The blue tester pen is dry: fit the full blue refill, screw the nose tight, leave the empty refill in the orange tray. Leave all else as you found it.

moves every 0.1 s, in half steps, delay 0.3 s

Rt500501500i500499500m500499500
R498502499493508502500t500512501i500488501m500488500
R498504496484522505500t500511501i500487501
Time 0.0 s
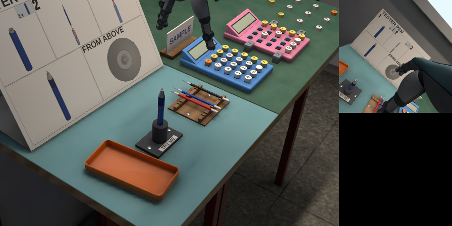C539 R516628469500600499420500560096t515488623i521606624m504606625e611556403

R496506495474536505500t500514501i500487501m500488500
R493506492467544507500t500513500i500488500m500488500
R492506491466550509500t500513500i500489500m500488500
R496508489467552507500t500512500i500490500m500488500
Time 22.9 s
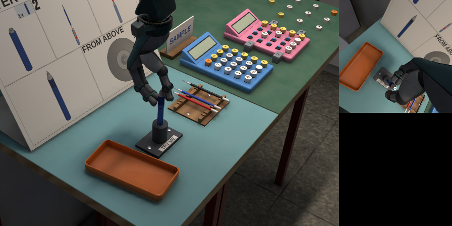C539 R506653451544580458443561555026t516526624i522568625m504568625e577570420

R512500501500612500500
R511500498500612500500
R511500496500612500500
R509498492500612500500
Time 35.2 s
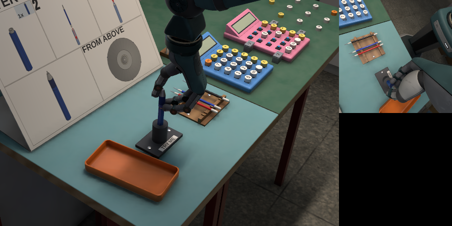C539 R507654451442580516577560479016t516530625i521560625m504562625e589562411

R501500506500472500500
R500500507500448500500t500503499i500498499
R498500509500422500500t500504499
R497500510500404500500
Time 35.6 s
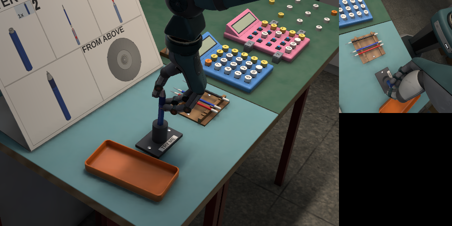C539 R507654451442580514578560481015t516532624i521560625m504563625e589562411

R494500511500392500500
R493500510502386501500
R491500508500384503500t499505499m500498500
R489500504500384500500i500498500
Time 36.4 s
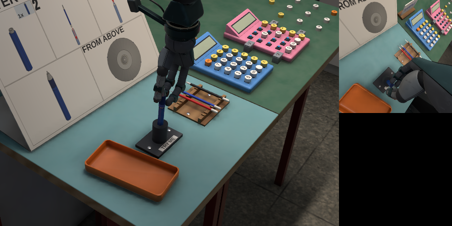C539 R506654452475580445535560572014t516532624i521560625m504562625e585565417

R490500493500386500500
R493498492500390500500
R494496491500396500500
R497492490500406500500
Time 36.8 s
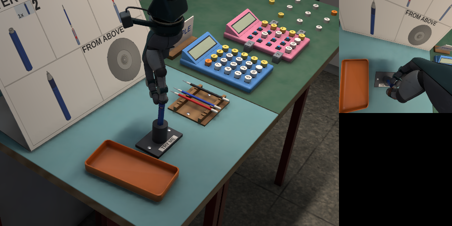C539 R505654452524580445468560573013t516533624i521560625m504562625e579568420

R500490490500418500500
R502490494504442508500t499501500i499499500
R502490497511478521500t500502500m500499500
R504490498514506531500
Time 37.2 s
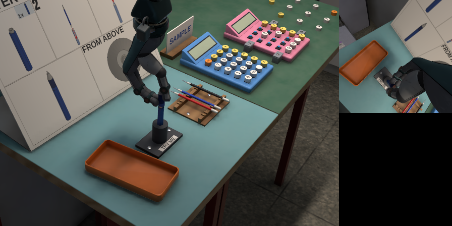C539 R505653451556580477426560531012t516534623i521559624m504562625e576571419

R506492499515516536500t500503499i500498499
R506494499514520538500t499500500i500499500
R506494499513520540500
R507494500511518541500
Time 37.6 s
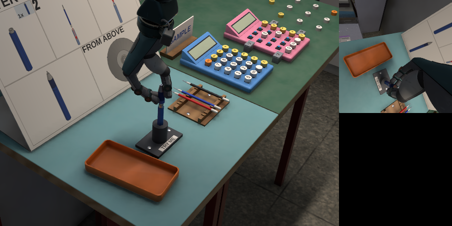C539 R505652451548588495414548517011t516534623i521559625m504561625e582566415

R508494499510518540500
R510494497508518539500t500501500m500499500
R508496499508516539500
R507494498506512532500
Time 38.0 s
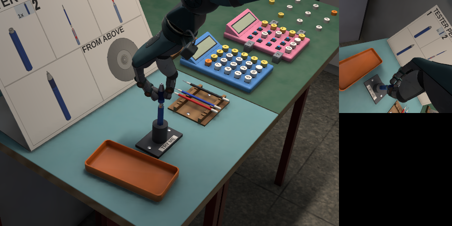C539 R505651451521598500408520533011t515534623i521558625m504561625e595559409

R504488498503508520500t500502501i500497501m500496501
R500488500
Rt500502501i500496500m500495500
R500498500t500504500i500494499m500494499
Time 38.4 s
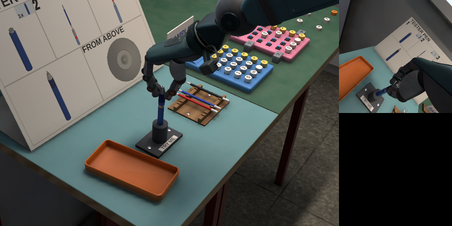C539 R506650451494600504410493544009t515535623i521558625m504560625e605556404

Rt500503500i500495500m500494500
Rt500503499i500499500m500499500
Rt500507497i500498498m501499498
R499506502500500497500t501509497i500497498
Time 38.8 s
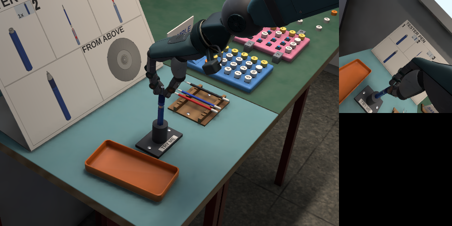C539 R506648451491599505411490545004t515536625i521554625m504556626e607556404

R499512502498500496500t500510497i500495498m501496498
R499514502496500495500t500507498i500496499
R500518500496500492500
R500524500496500492500t500507498i499496499
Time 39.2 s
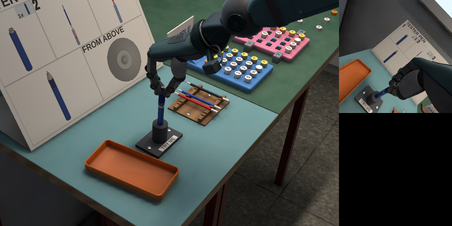C539 R506648451491600505411490545001t516538624i521553625m504556625e607556404

R500530500496500492500
R500534500494500491500
R500540500494500491500
R503540500496500492500
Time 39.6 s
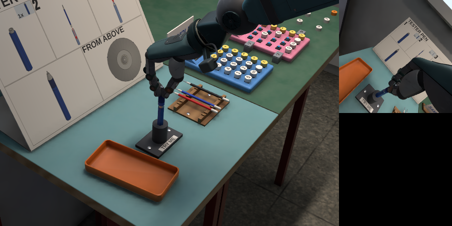C539 R506649451495600503411494545000t516539624i521552625m504556625e605556405

hold
hold
hold
Rt497506498i500498499m500495498
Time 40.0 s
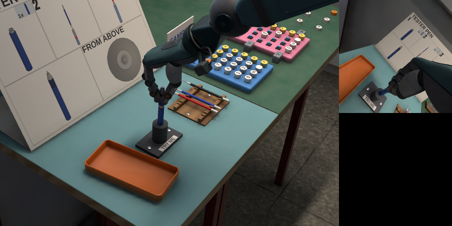C539 R505653451500600500411499545000t519539624i521551625m504557626e602557406

Rt499502499i500499499m500498499
Rt500499500i500501500m500501500
Rt500497500i500503500m500503500
Rt500495500i500505500m500505500
Rt498487500i500516500m500511499
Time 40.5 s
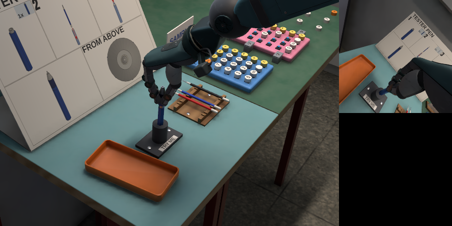C539 R506653451500600500411499545000t519539624i521551624m504557626e602557406

Rt497489500i500518500m500511499
Rt497493500i499517500m500506500
Ri500505500m500501500
Ri500498501m500498500
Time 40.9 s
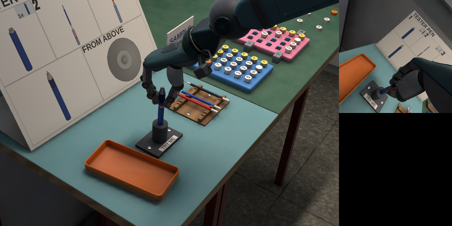C539 R506654451500600500411500545017t518531624i521561625m504565625e602557406

Rt499500500
R499500502489510494500m500499500
R496498505478520486500
R494498508470530480500
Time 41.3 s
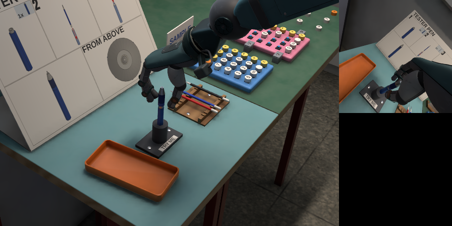C539 R506654451500600500411500545027t516526624i521569625m504568625e601557406

R496498509465538476500
R498500509465542473500
R498500509469544471500
R497498508472546471500
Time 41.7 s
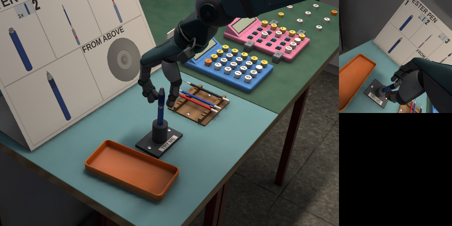C539 R506654451509598483421518558026t515526624i521567625m504568625e597559409

R498498506473548472500
R501500506478552476500
R502500507485556481500
R505500506490570487500
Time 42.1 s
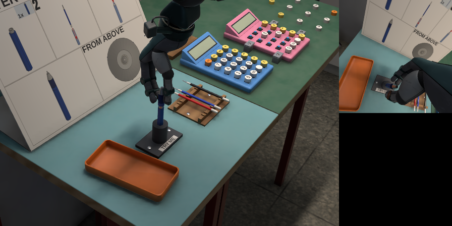C539 R505653451518588456450547573026t515526624i521567625m504568625e588563415

R508500503493586492500
R512500501496598495500
R511500498498606499500
R511500496500612500500
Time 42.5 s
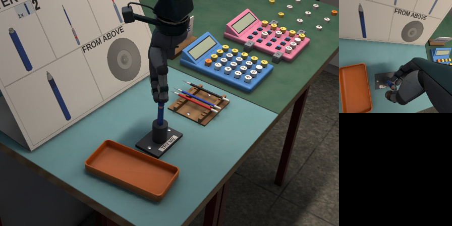C539 R506653452503580441494559580026t515526624i521567625m504568625e583566418

R510498493500612500500
R509500494500612500500
R506502492500612500500
R506500489498604499500
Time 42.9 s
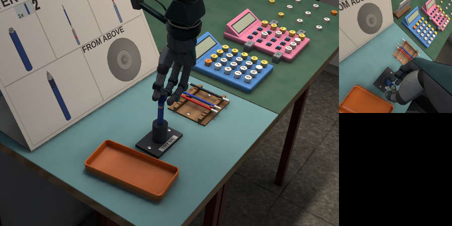C539 R506653452460580455553560560026t515526624i521567625m504568625e587564416

R503500490498594499500
R500500493500574500500
R501500496500552500500
R501500498500528500500
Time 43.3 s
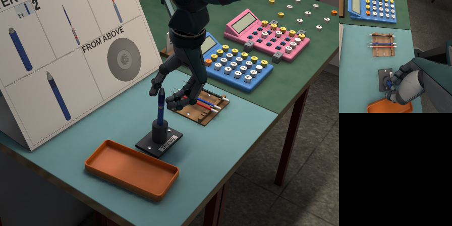C539 R507653452440580496580560505026t515526624i521567625m504568625e590562412

hold
R500500500500502500500
R500500500
Rt500503500i500496500m500497500
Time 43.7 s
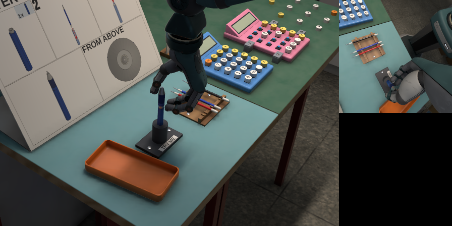C539 R507653452442580516577560479026t515526624i521567625m504568625e590562411

Rt500504500i500495500m500495500
Ri500495500
Rt500504500i500495500m500495500
Rt500503500i500495500m500495500
Rt500503500i500495500m500495500
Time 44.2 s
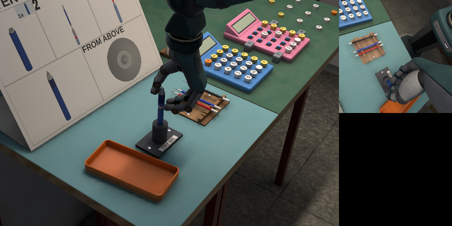C539 R507653452442580516577560478021t515528624i521564625m504565625e589562411

Rt500499500m500500499
Rt500505499i500497499m500499499
Rt501511497i500494497m500497498
Rt501512497m500496499
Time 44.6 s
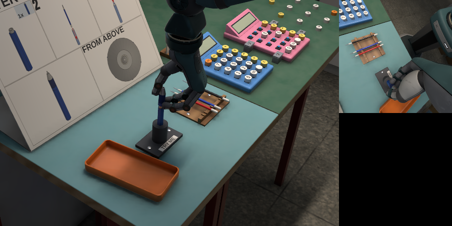C539 R507653452442580516577560479014t515531624i521559626m504561626e589562411

Rt501510497
R499500502500486500500i499495498m501495498
R499500504500468500500t500509497i499494498m501494498
R500500507500446500500t500511497i499493498m501495498
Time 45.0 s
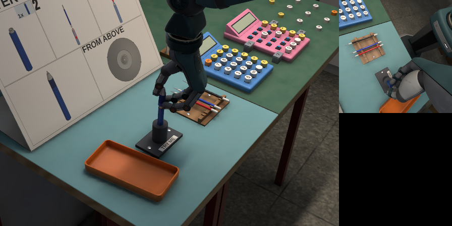C539 R507653451442580516577560479011t516533624i521557625m504561625e589562411

R498500509500426500500t500513496i499492497m501494498
R497500510500408500500
R496500509500398503500i499492497
R494500508500392503500
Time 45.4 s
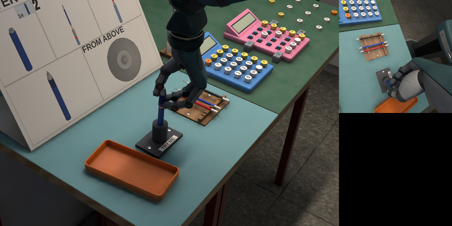C539 R507653452440580503580560496010t516534624i521557625m504561625e590562412

R492500507500392503500
R491500506502392501500
R490500503502392501500
R490502500500392500500
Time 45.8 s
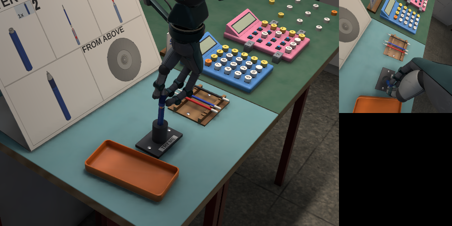C539 R507653452454580462563560550010t517534624i521557625m504560625e588563414

R491502498500392500500
R491502496500390500500
R492502494500392500500
R493502492500392500500
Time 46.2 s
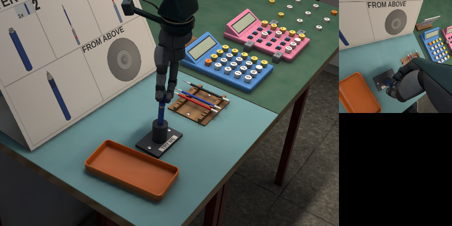C539 R506653452494580440508560579010t517534624i521557625m504560625e583566418

R494502491500392500500
R497502490500400500500
R500502490498410499500
R502502491500430497500
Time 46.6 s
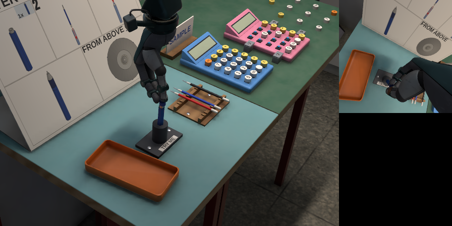C539 R505653452539580454448560561010t518533624i521557625m504560625e578569420

R502502494500450497500
R502502497500472497500
hold
hold
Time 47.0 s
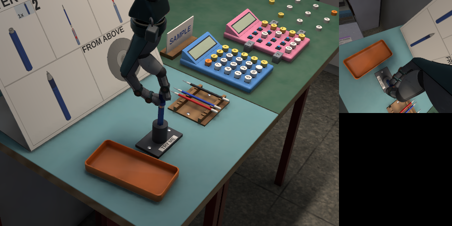C539 R505653451558580487422560518010t518534624i521557625m504560625e575571419

hold
Rt498510497i499495498m500497498
Rt498501499i500503500m500502499
Rt497494500i500509501m500507500
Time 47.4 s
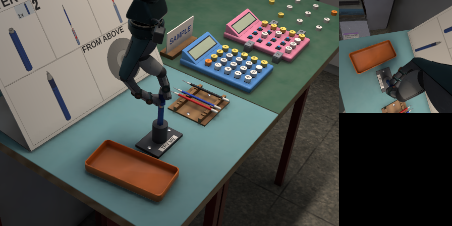C539 R505653451560580495420560507010t518534624i521557625m504560625e575571418

Rt497492501i500510501
Rt497492501i500510501m501506501
Rt499496500i500504500
R500498500t500499500i500501500m500501500
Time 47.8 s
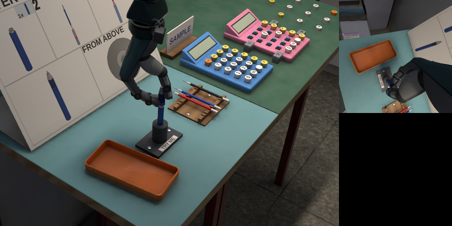C539 R506653451560580494420560507017t516531624i521562625m504564625e575571418

R500498500500502500500i500499500
R500500503500514500500
R500500503500532500500
R501500506500556500500
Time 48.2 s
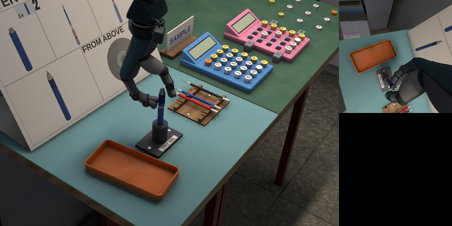C539 R506653451560580494421560508027t515526624i521568625m504568625e575571419

R501500508500576500500
R504502511500592500500
R506502509500602500500
R510500507500606500500
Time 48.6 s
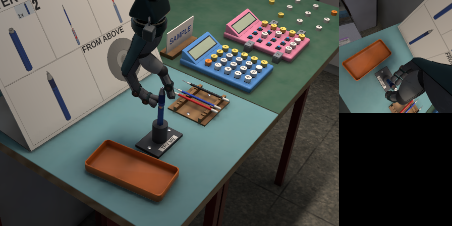C539 R505653451556580476427561531027t515526624i521568626m504568625e575571419

R511500506502608501500
R509500504502608501500
R510500503500608500500
R510502500500608500500
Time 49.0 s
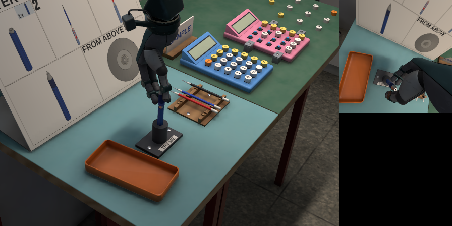C539 R506653452525580445468561573027t515526624i521568626m504568625e579569420

R511502498500608500500
R511500496500608500500
R509500494500608500500
R509502492500608500500
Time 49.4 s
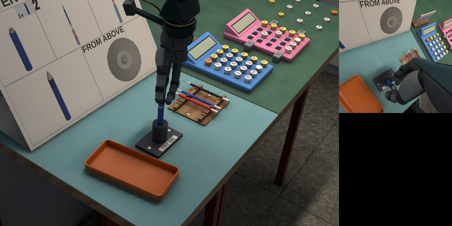C539 R506654452478580444530560574027t515526624i521568626m504568625e585565417

R506502489498606499500
R503500490498600499500
R502502491500590500500
R502502494500568500500
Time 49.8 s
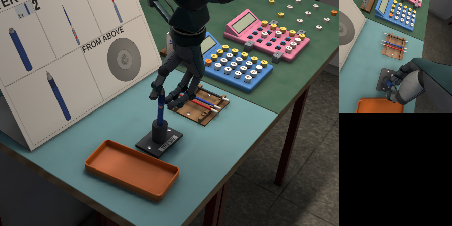C539 R507654452444580477574560531027t515526624i521568626m504568625e589562414

R501500496498548499500
R500500497498526499500
R500500500500510500500
hold
